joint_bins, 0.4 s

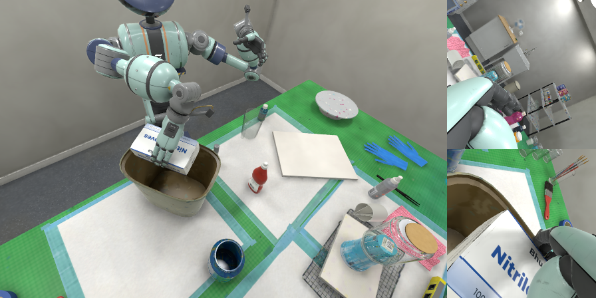R joints 113 0 -113 39 98 -105 67, 645 -102 1112, -43 -4 -90, 68 -67 -30, 96, tips 15 -11 122, 21 114 117, 4 112 123, -12 111 120. L joints 43 56 12 140 -120 80 -49, 461 274 1315, 63 -78 3, -77 -61 18, 96, tips 15 12 123, 21 -106 124, 4 -106 125, -13 -107 122. Torso joints 376. Camera 1086 -181 1661, -52 35 -78, 43 89 11

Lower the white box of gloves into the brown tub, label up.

129 129 128 131 128 128 129 251 128 128 128 128 128 128 128 128 128 127 127 128 128 128 128 128 128 128 128 255 128 128 128 128 128 128 128 128 128 128 128 128 128
